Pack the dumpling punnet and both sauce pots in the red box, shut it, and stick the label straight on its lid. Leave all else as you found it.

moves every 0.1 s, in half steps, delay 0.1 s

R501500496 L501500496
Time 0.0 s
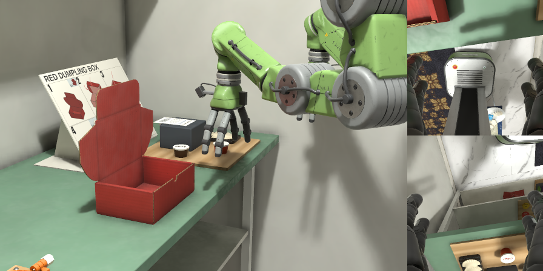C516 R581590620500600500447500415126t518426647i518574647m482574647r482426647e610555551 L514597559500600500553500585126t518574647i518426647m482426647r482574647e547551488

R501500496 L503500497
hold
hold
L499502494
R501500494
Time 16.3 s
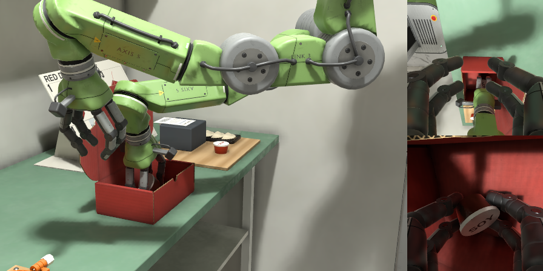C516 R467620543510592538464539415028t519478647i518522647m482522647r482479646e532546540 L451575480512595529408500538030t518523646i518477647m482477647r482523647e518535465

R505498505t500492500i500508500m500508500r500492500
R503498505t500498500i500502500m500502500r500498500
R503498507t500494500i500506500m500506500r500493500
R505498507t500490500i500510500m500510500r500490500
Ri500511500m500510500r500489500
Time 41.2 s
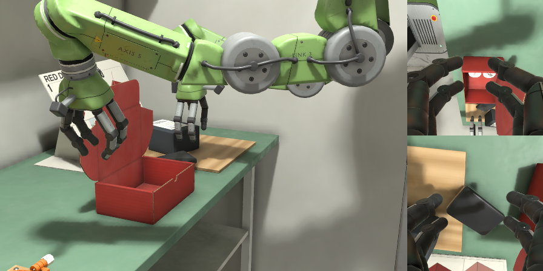C516 R491597589502600506475506403084t518449646i518550647m482550647r482450647e562555565 L451575479512595529408500538030t518523646i518477647m482477647r482523647e518535465

R474518515498448502500
R475516513497448503500t500497500
R476518513495448503500
R476516515495448503500
R476516513495450503500
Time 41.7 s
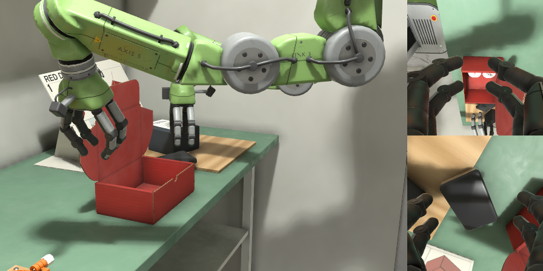C516 R483602593499600501522502402106t518439646i518561647m482561647r482440647e557555568 L451575479512595529408500538030t518523646i518477647m482477647r482523647e518535465

R477514511497456503500
R484512509499466504500
R490508506500478502500
hold
R500500498500498500500
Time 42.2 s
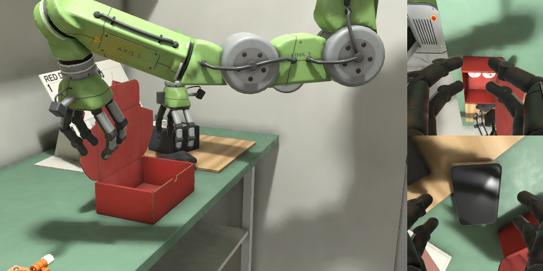C516 R479605596498600498551500414106t518439646i518561647m482561647r482440647e553553571 L451575480512595529408500538030t518523646i518477647m482477647r482523647e518535465

hold
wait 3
R500502498
hold
hold
R504524493
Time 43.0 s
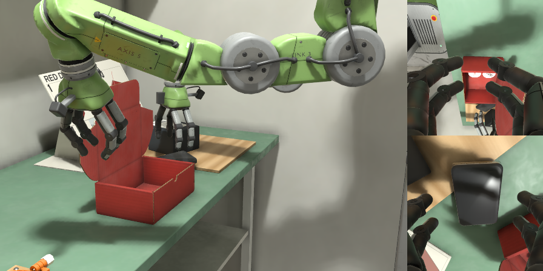C516 R478605597498600498551500414106t518439646i518561647m482561647r482440647e552553571 L451575479512595529408500538030t518523646i518477647m482477647r482523647e518535465

R506548491
R506556491500498502500
R504550493
R503546495
R501538496
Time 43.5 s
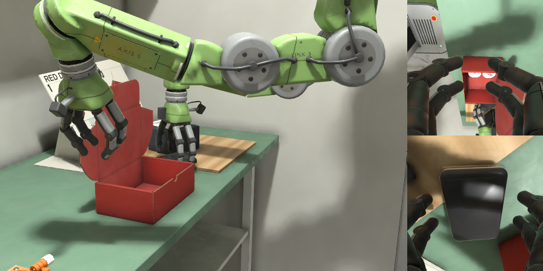C516 R479616595497600498552500415106t518439646i518561647m482561647r482440647e554557570 L451575480512595529408500538030t518523646i518477647m482477647r482523647e518535465

R500522498
R501508496
hold
hold
Rt500506500i500497500m500498500r500503500
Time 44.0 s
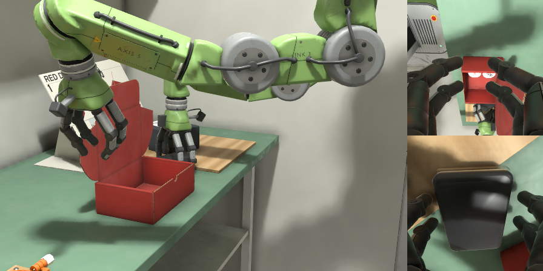C516 R479620595497600498552500415106t518439646i518561647m482561647r482440647e554558570 L451575479512595529408500538030t518523646i518477647m482477647r482523647e518535465

Rt500511500i500491500m500492500r500508500
Rt500513500i500488500m500489500r500512500
Ri500488500m500488500r500512500
Ri500488500m500488500r500512500
Rt500491500i500489500m500488500r500511500
Rt500496501i500494500m500496500r500505500
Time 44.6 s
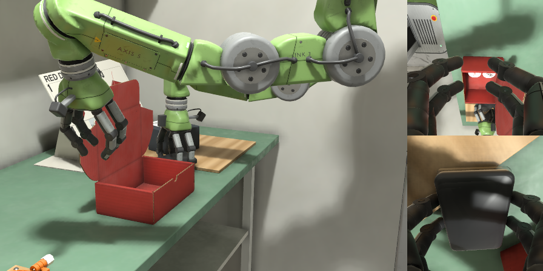C516 R479620595497600498552500415080t518452646i518548646m482548647r482452647e554558570 L451575480512595529408500538030t518523646i518477647m482477647r482523647e518535465

Rt500504500i500485499m500486499r500515499
Rt500516500i500477497m500477497r500525497
Ri500476497r500526497
Rr500527497
hold
hold
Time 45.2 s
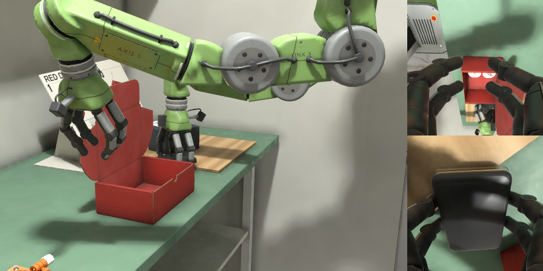C516 R479620595497600498552500415077t518451647i518544646m482544646r482452647e554558570 L451575479512595529408500538030t518523646i518477647m482477647r482523647e518535465

R507476495502504500500 L521506509495492511500t500506500i500494500m500494500r500506500
R514454493502512498500 L542510522492486525500t500511500i500489500m500489500r500511500
R522448486500522500500 L560510532491482531500t500515500i500485500m500485500r500515500
R525454481500532500500e507496504 L562510533490480533500e604572520
R526456475500538500500 L562512535488478534500
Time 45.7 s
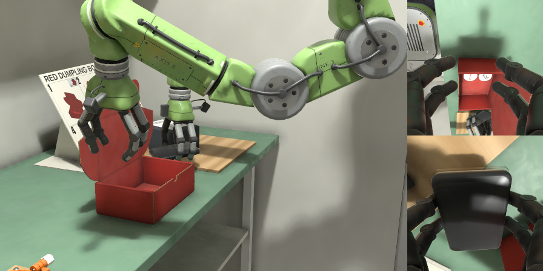C516 R483611593496600499538501408077t518451647i518544646m482544646r482452647e558558569 L461577486489597522405483527057t518537646i518464647m482464647r482536647e537550468

R524452469500544500500 L563514539489478539500
R521448462500550500500 L568514544490478543500
R517442453500554500500 L573516550495480548500
R516438446500556500500 L572518553498484553500
R507442434500552500500 L564520554503492556500
